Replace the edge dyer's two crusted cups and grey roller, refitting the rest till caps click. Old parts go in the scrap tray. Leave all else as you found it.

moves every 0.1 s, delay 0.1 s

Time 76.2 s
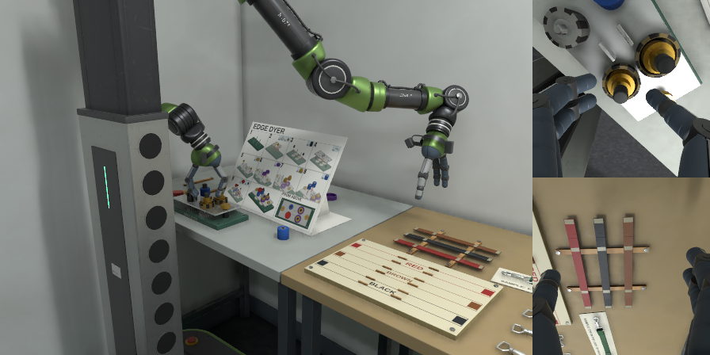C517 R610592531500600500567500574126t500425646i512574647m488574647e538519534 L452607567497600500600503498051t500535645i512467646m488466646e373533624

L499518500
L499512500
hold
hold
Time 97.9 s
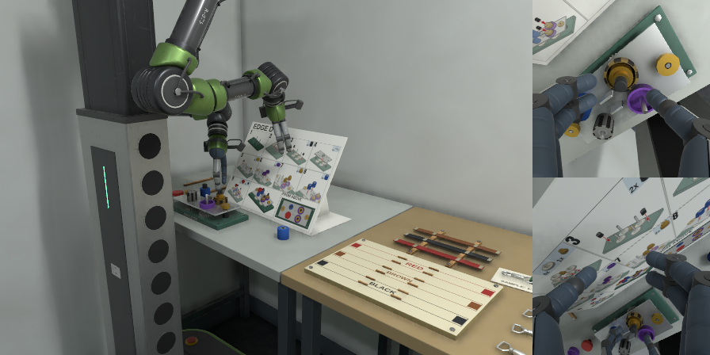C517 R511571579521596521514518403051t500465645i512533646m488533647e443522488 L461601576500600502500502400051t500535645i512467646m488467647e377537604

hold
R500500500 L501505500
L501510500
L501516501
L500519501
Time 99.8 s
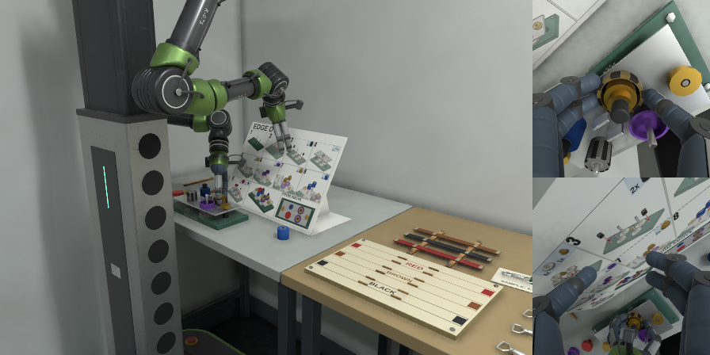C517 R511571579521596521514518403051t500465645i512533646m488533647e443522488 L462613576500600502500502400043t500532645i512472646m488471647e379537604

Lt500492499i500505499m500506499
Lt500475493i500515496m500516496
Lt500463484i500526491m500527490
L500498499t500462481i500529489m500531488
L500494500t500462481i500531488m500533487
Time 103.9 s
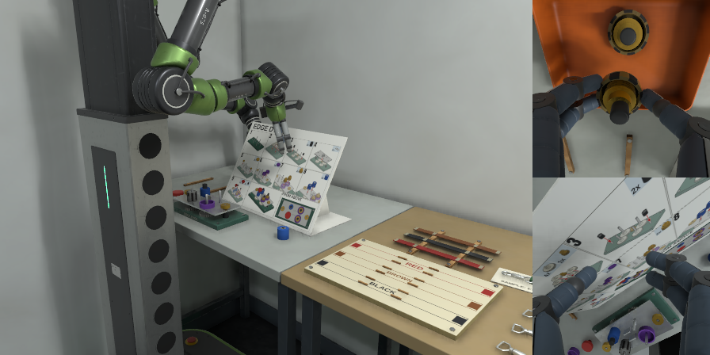C517 R512571579521596521514518403051t500465645i512533646m488533647e443522488 L487611680498600503564504423038t500528644i512473646m488471647e423532629

L496529510t500481495i500516495m500518495
L497532505t500482495i500515496
L499525501t500483495i500514496m500517495
L499516499t500484496i500513497m500516496
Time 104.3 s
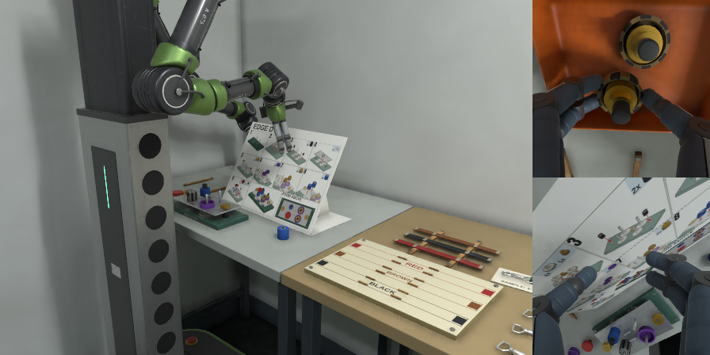C517 R512571579521596521514518403051t500465645i512533646m488533647e443522488 L486620684497600503564504423039t500529645i512473646m488472647e425529634

L499508499
Li500512497m500515496
Lt500485497
hold
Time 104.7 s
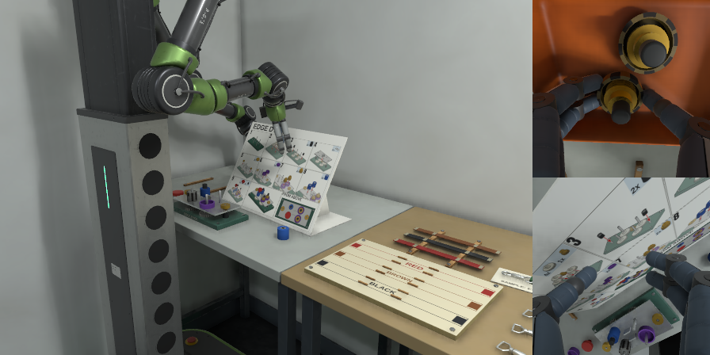C517 R511571579521596521514518403051t500465645i512533646m488533647e443522488 L486623684498600503564504423039t500529645i512473646m488472647e427528636

hold
Lt500492498i500506498m500507498
L500502499t500500499i500500501m500500501
Lt500501500i500499500m500499500
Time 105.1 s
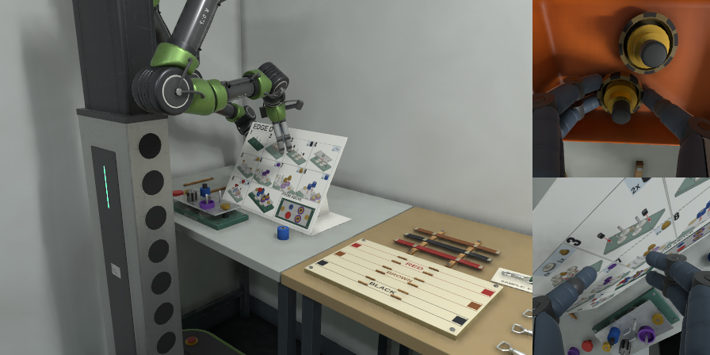C517 R511571579521596521514518403051t500465645i512533646m488533647e443522488 L486623684498600503564504423040t500529645i512473646m488471647e427528636

L500500499t500503500i500498500m500498500
L499493499t500504500i500497499m500497499
L499485499t500504501i500497500
L499475499m500498500
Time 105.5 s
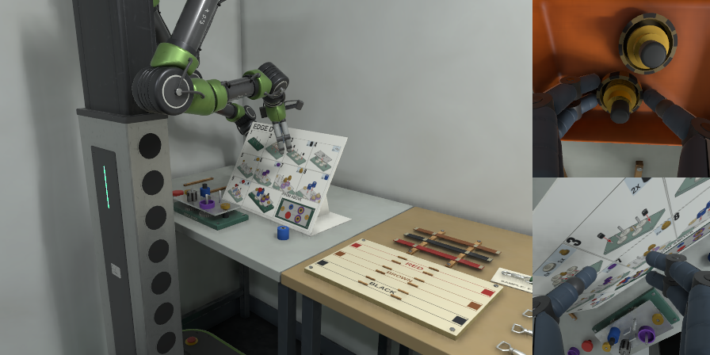C517 R512571579521596521514518403051t500465645i512533646m488533647e443522488 L486622684498600503564504423046t500532645i512470646m488468647e427528636

L499469499i500497500
L502467499500498500500m500499500
L508467502501495501500t500501500
L521473505501489502500
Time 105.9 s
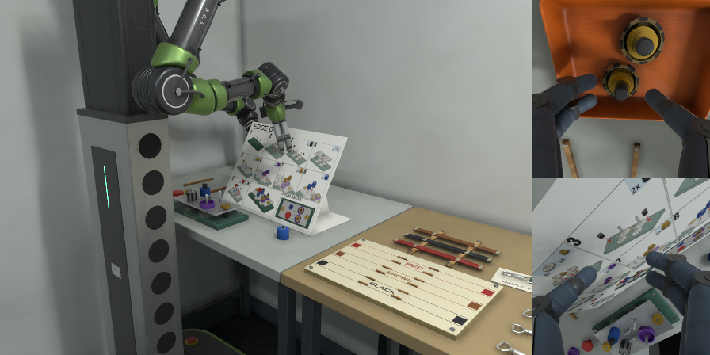C517 R511571579521596521514518403051t500465645i512533646m488533647e443522488 L486612684498600503565504424050t500534645i512467647m488467647e424530632

L532480509502483502500
L534492509502482502500
L527503507502485502500
L516510503502491501500
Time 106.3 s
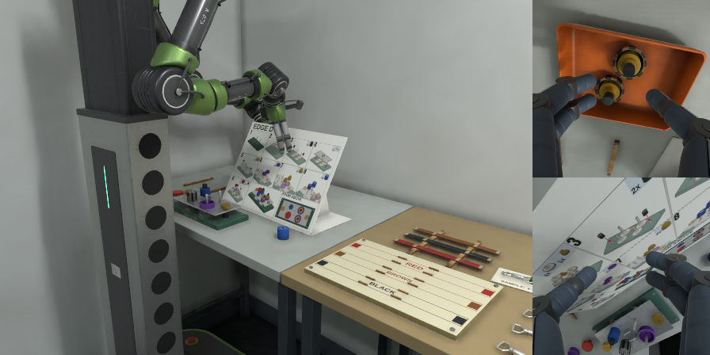C517 R512571579521596521514518403051t500465645i512533646m488533647e443522488 L496607687494600504577507437051t500535645i512466647m488466647e428528634

L507511501
L501508499
hold
L499501499500500500500
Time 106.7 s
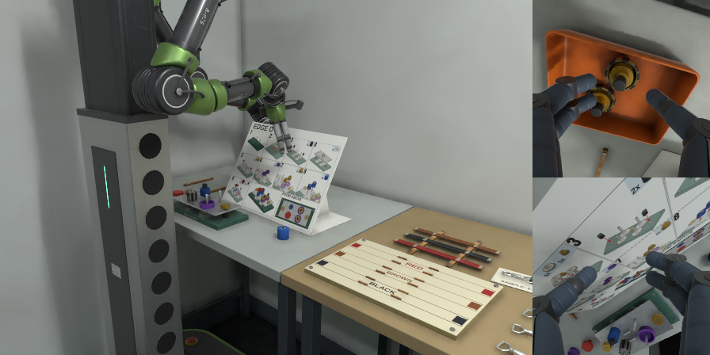C517 R512571579521596521514518403051t500465645i512533646m488533647e443522488 L499610688493600505580509441051t500535645i512466647m488466647e431526636

hold
hold
hold
hold
hold
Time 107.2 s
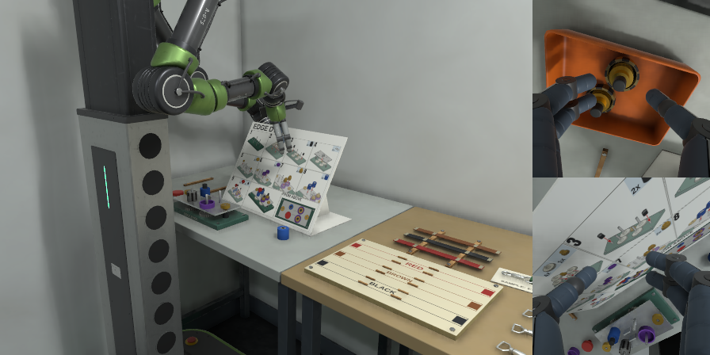C517 R512571579521596521514518403051t500465645i512533646m488533647e443522488 L499611688493600505580509441051t500535645i512466647m488466647e432526636

L499498499
hold
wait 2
L499504500t500496500i500504500m500504500
L498509501t500488500i500512500m500512500
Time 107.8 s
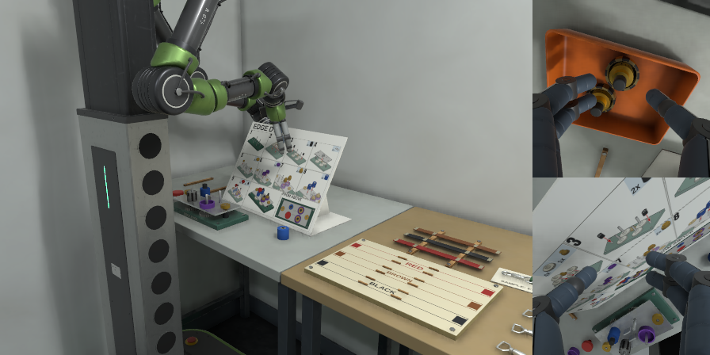C517 R512571579521596521514518403051t500465645i512533646m488533647e443522488 L499610687493600505580509441051t500535645i512466647m488466647e431526636

L499515502t500488498i500509499m500509499
L499517501t500498500i500502500m500502500
L499517500t500498500i500502500m500502500
L499514499t500482494i500514496m500515496
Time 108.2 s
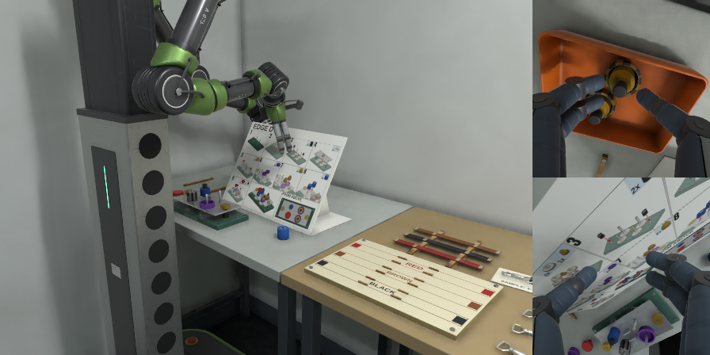C517 R512571579521596521514518403051t500465645i512533646m488533647e443522488 L498615688493600505580509441033t500525645i512475646m488475646e433525638

L499509499t500498500i500503500m500503500
Lt500490497i500509498m500509498
Lt500508503i500496502m500496502
Lt500505502
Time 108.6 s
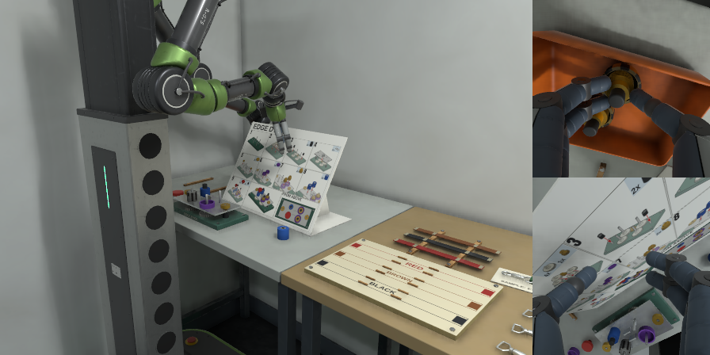C517 R512571579521596521514518403051t500465645i512533646m488533647e443522488 L498619688493600505580509441020t500518643i512481645m488481645e435523639

hold
hold
Lt500496500i500504500m500505500
Lm500505500
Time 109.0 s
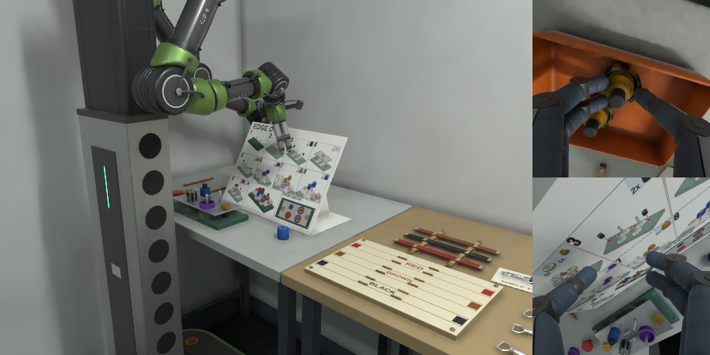C517 R512571579521596521514518403051t500465645i512533646m488533647e443522488 L498619688493600505580509441027t500523645i512479646m488479647e435523639

Lm500505500
Lt500496500i500504500m500505500
Lt500496500i500504500m500505500
Lt500496500i500504500m500505500
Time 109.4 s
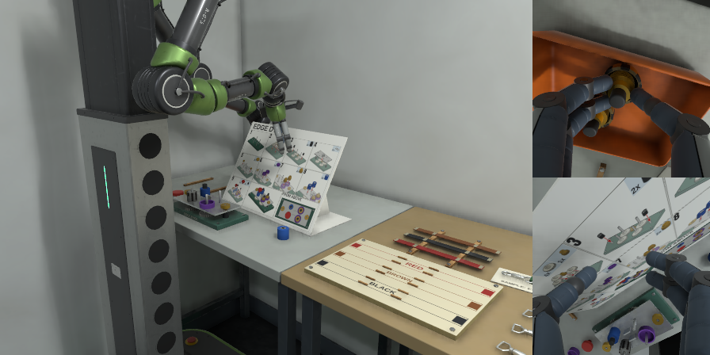C517 R512571579521596521514518403051t500465645i512533646m488533647e443522488 L498619688493600505580509441016t500517645i512483646m488485647e435523639

Lt500501500i500500501m500501500
Lt500497499i500503499m500503499
Lt500493497i500506498m500506497
Lt500489496i500508497m500508497
L500495500m500508497
L500488500i500508497m500508497
L500479500
